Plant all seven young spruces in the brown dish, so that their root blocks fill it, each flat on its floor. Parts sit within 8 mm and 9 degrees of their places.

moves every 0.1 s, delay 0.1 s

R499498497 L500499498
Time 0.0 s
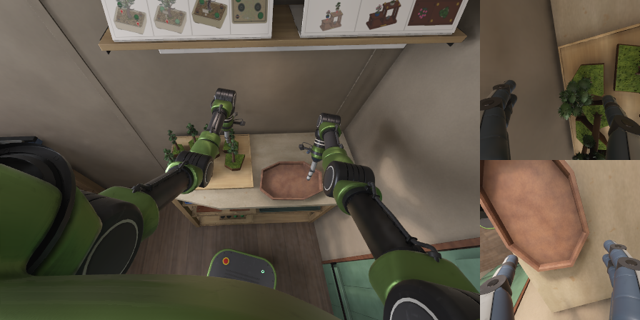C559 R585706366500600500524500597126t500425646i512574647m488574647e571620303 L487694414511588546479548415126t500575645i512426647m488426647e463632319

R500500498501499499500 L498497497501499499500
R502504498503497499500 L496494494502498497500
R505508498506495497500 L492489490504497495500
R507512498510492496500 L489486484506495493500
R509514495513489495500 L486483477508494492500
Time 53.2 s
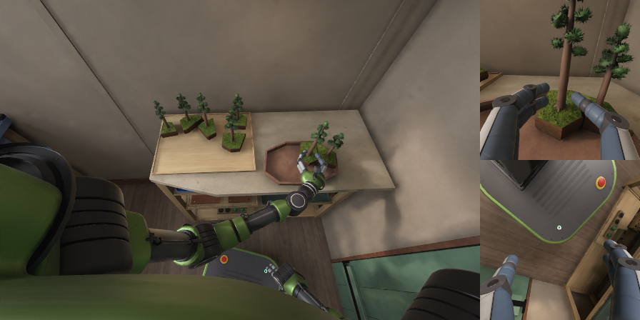C559 R546775243488598516443480579126t500425646i512574647m488574647e576650205 L572670356514506599599500486033t500526646i512476647m488476646e469654268

L433502502
L426501506501503499500
L424500509
L429499510501502500500
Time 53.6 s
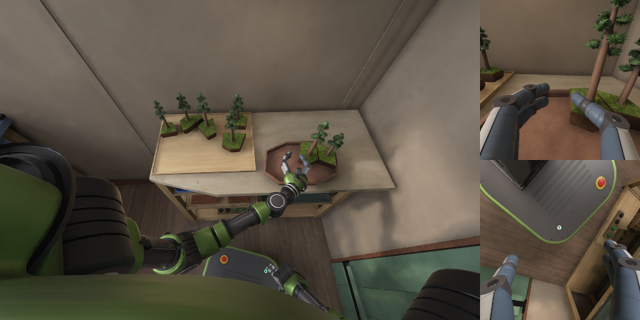C559 R546775243488598516443480579126t500425646i512574647m488574647e576650205 L551672356517506598599499483033t500526646i512476647m488476646e449656259

L436498510500502500500
L439497510
L436496510500502501500
L431495511
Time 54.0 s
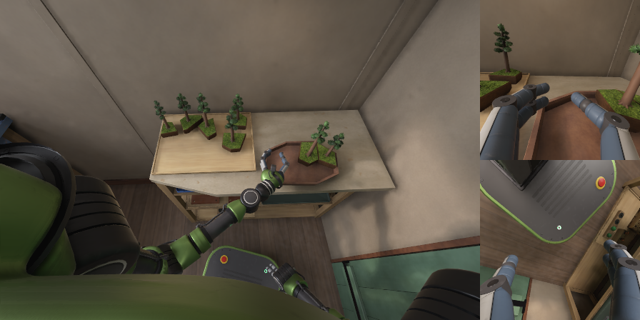C559 R546775243488598516443480579126t500425646i512574647m488574647e576650205 L531672360519506598598499481033t500526646i512476647m488476646e439656250

L426495512500501501500
L424495513500501500500
L424496514
L425498516500501500500
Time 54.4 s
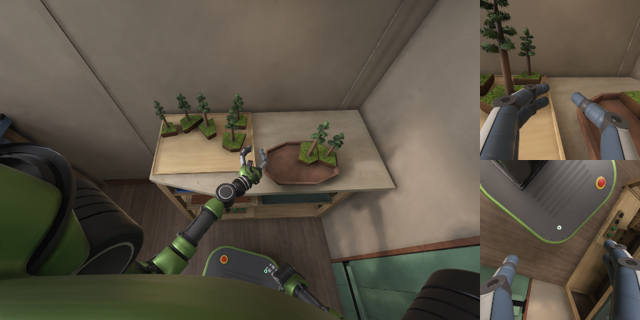C559 R546775243488598516443480579126t500425646i512574647m488574647e576650206 L512671363521506598598500479033t500526646i512476647m488476646e437654241

L426500520
L428500526
L430501532500500500500
L433500538499501500500
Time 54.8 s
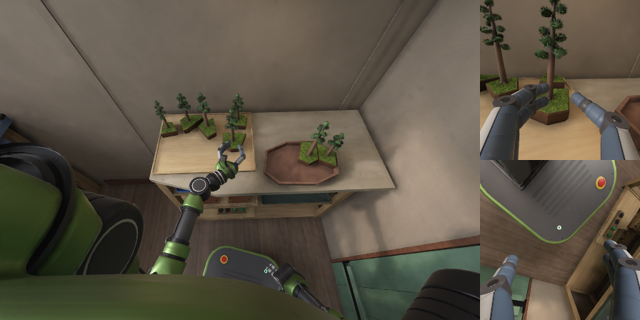C559 R546775244488598516443480579126t500425646i512574647m488574647e576650206 L487670370522506597597500478033t500526646i512476647m488476646e446654236

L435499543
L439498545499502500500
L445498544
L453498540
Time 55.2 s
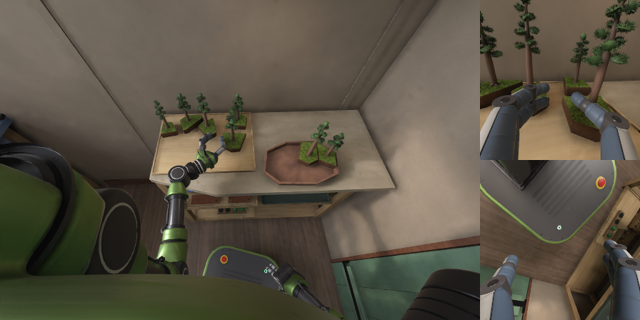C559 R546775243488598516443480579126t500425646i512574647m488574647e576650205 L469670381524507597597500476033t500526646i512476647m488476646e450656246

L464498532500501500500
L475498522
L486499512
L493499505
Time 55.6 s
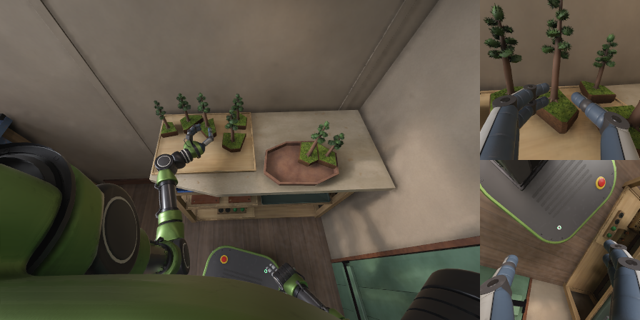C559 R546775243488598516443480579126t500425646i512574647m488574647e576650205 L456670392526507596597500474033t500526646i512476647m488476646e448656261

hold
L499499500
hold
hold
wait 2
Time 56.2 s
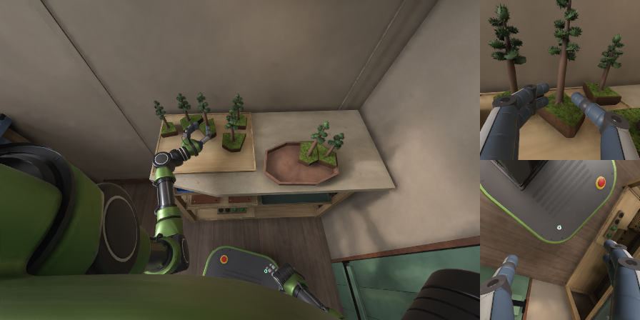C559 R546775243488598516443480579126t500425646i512574647m488574647e576650205 L455670394526507596597500474033t500526646i512476647m488476646e447656262

hold
L501500499
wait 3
L503500508
L506501517
L508501525
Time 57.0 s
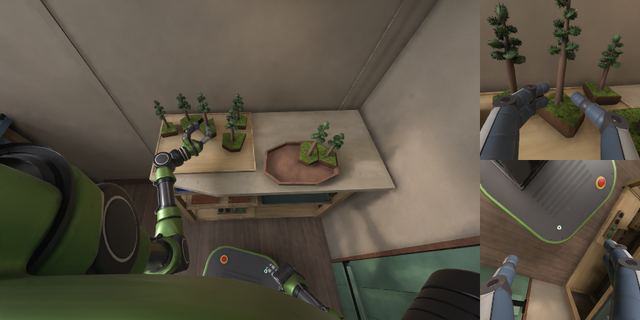C559 R546775243488598516443480579126t500425646i512574647m488574647e576650205 L456670394526507596597500474033t500526646i512476647m488476646e447656262

L509502528
L507501524
L505500517
L503500509
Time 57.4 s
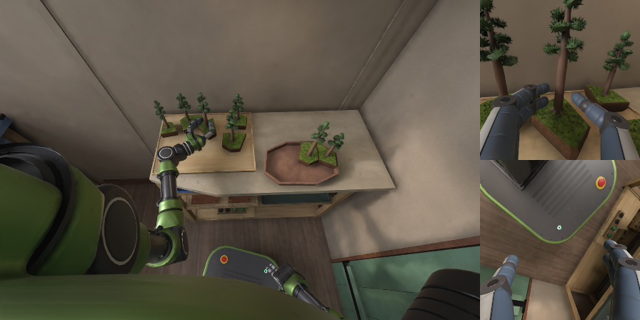C559 R546775243488598516443480579126t500425646i512574647m488574647e576650205 L458671402526507596597500474033t500526646i512476647m488476646e446656270

hold
hold
hold
hold
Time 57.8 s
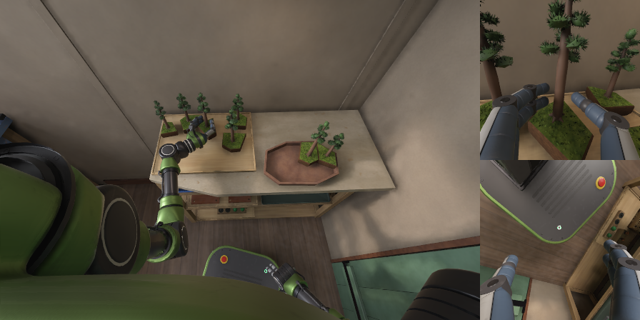C559 R546775243488598516443480579126t500425646i512574647m488574647e576650205 L459671404526507596597500474033t500526646i512476647m488476646e446655271

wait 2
Lt500494500i500505500m500505500
hold
Lt500494500i500505500
Lt500494500i500505500m500505500
Lt500494500i500505500m500505500
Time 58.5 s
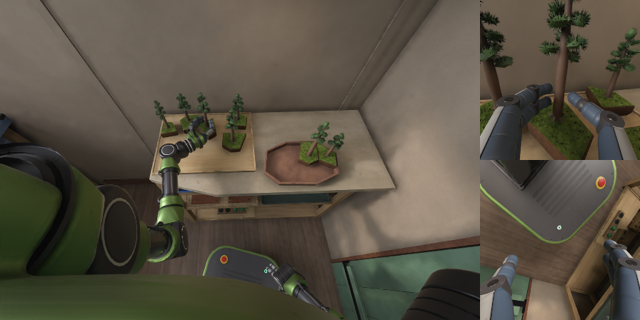C559 R546775243488598516443480579126t500425646i512574647m488574647e576650205 L459671404526507596597500474022t500520646i512481647m488480646e446655271

Lt500494500i500505500m500505500
Lt500494500i500505500m500505500
Lt500498500i500503500m500500499
Lt500493497i500505498m500505498
Lt500487493i500510495m500510496
Lt500482491i500514494m500514495
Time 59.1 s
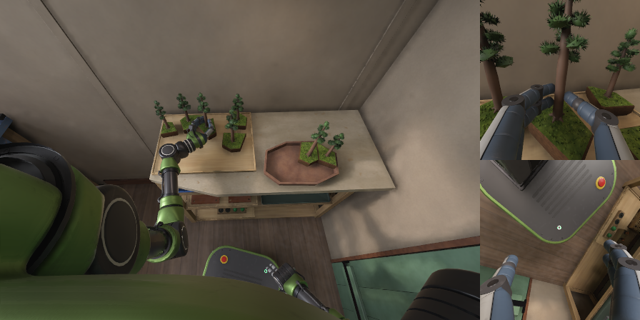C559 R546775243488598516443480579126t500425646i512574647m488574647e576650205 L459671404526507596597500474012t500514646i512485647m488484646e446655271

hold
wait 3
L499499498
hold
hold
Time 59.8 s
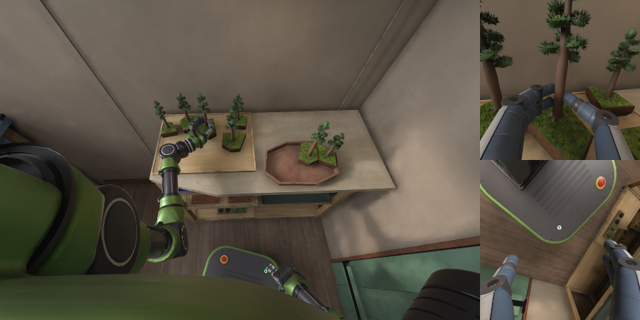C559 R546775243488598516443480579126t500425646i512574647m488574647e576650205 L459671404526507596597500474011t500513645i512486646m488485646e446655271

L499491498
L499482499
L499470499500501500500
L500464498
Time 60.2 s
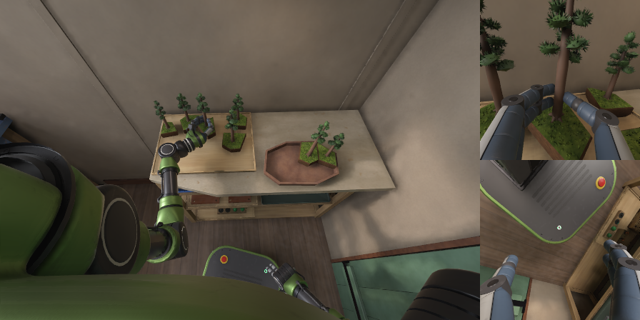C559 R546775243488598516443480579126t500425646i512574647m488574647e576650205 L459668404526507596597500474010t500512645i512486646m488485646e446656271

L502466490500502500500
L504473481500502500500
L507483465500504500500
L510491452500506500500
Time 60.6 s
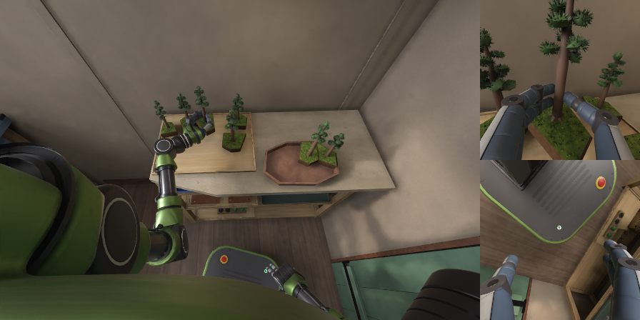C559 R546775243488598516443480579126t500425646i512574647m488574647e576650205 L460658400528508596596500472010t500512645i512486646m488484646e446656267

L513497439500509500500
L516500433500510500500
L521501430500511500500
L525502431500511500500
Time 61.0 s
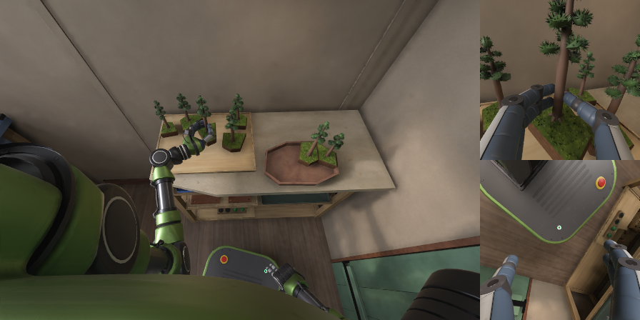C559 R546775243488598516443480579126t500425646i512574647m488574647e576650205 L463658384535508593594500465010t500512645i512486646m488484646e449656257

L534502439500512500500
L543502448500513500500t500485493m500514494
L554501463501513500500
L562502476501512499500
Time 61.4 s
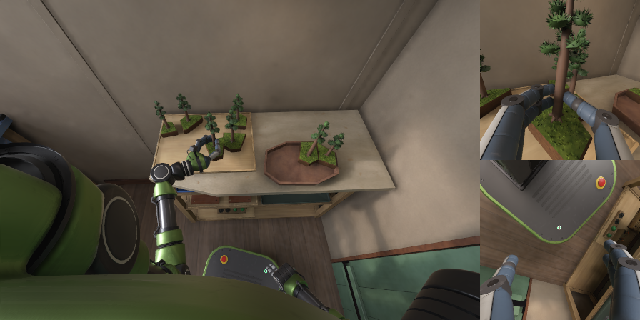C559 R546775243488598516443480579126t500425646i512574647m488574647e576650206 L474659365546509588589500454010t500512645i512486646m488485646e453655242

L568501490501511499500
L571501500500509499500
L573501507500508500500
L574501510500507500500
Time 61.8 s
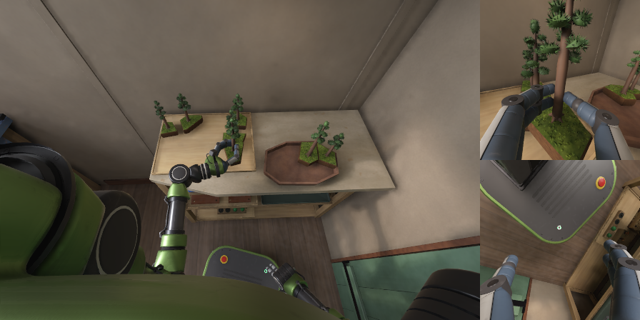C559 R546775243488598516443480579126t500425646i512574647m488574647e576650206 L495660362555508583583500444010t500512645i512486646m488485646e449654239

L574500511501507500500
L575499512501506500500
L575499513500506500500
L575499513500505500500
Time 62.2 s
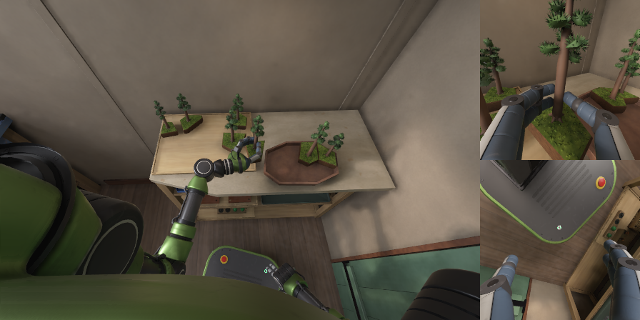C559 R546775243488598516443480579126t500425646i512574647m488574647e576650205 L517660365561507579579500439010t500512645i512486646m488485646e446656248

L574499512500505500500
L573499512500505500500
L568498510500505500500
L560498509
